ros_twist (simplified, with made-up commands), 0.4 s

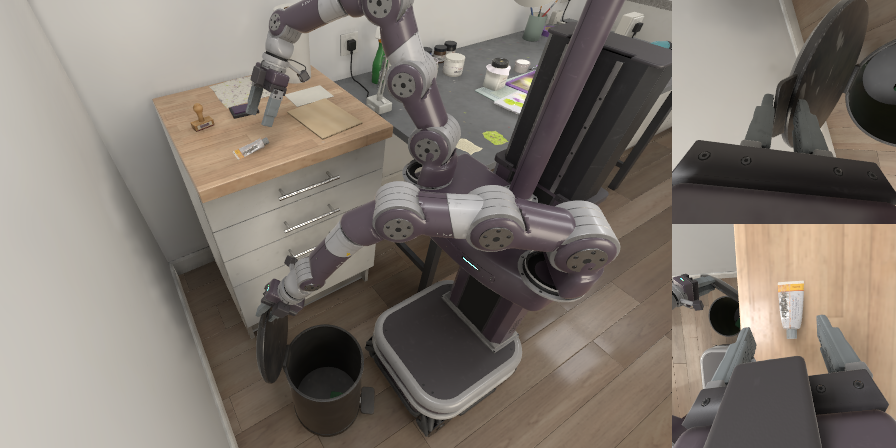R 381 -517 969, 49 9 -87, 13 -99 -3, 75. L 558 -186 605, 47 -33 -82, -66 48 -57, 26. Camera 651 356 1455, -35 -61 -71, -86 51 -1

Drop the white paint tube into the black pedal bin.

right_twist: {linear: {x: -0.003, y: -0.024, z: 0.001}, angular: {x: -0.01, y: -0.01, z: 0.02}}
right_gripper: {position: 0.075}
left_twist: {linear: {x: 0.000, y: 0.000, z: 0.000}, angular: {x: 0.00, y: 0.00, z: 0.00}}
left_gripper: {position: 0.023}
